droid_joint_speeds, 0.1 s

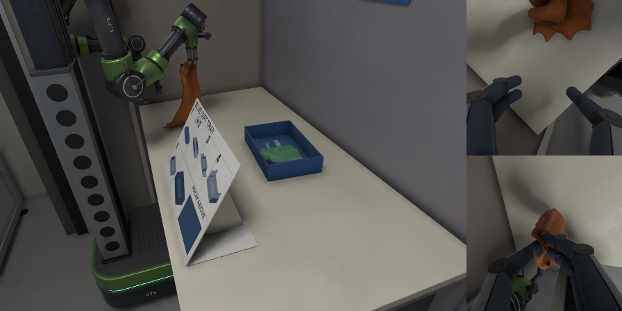R joints -29 -2 125 50 -87 132, 370 79 282, -1 33 -94, 2 -94 -33, 0, tips 0 -11 146, 12 5 147, -12 5 148. L joints 8 -48 133 16 -100 21, 189 204 112, 37 4 -93, -78 -52 -34, 66, tips 0 42 146, 12 -41 146, -12 -41 147. Torso joints 748. Base. Camera 156 -1223 625, 24 81 -53, 95 -30 -4

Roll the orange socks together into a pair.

[-0.19, 0.26, 0.08, -0.13, -0.12, 0.36, 1.00, 0.000, 0.000, 0.000, 0.000, 0.000, 0.000, 0.000, 0.000, 0.000, 0.00, 0.00, 0.00, 0.00, 0.00, 0.00, 0.47, 0.000, 0.000, 0.000, 0.000, 0.000, 0.000, 0.000, 0.000, 0.000, 0.000, 0.000, 0.000, 0.00]
